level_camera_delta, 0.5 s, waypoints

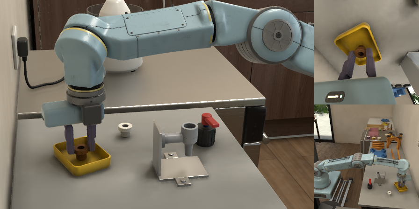R -116 462 851, 0 100 -1, 93 0 36, 27. Camera 495, 1 41 91, 100 -3 0

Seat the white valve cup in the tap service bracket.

R501496501500500500515
